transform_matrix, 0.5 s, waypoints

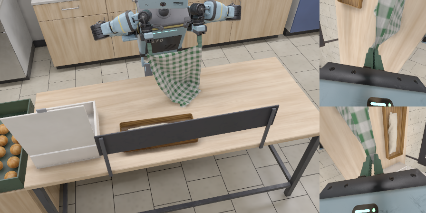R 500 -167 343, 39 1 -92, 92 -1 39, 8. L 502 137 342, 39 0 -92, -92 1 -39, 2. Base. Camera 1954 -390 1386, -69 13 -71, 21 98 -3
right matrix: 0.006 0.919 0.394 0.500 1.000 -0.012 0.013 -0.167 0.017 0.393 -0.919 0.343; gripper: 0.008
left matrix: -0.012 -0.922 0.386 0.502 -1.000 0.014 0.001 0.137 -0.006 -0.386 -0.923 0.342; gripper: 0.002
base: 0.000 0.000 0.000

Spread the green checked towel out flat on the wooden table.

right matrix: 0.006 0.919 0.394 0.500 1.000 -0.012 0.012 -0.167 0.016 0.393 -0.919 0.343; gripper: 0.005
left matrix: -0.014 -0.922 0.387 0.502 -1.000 0.015 0.001 0.137 -0.006 -0.387 -0.922 0.342; gripper: 0.000
base: 0.000 -0.048 0.001
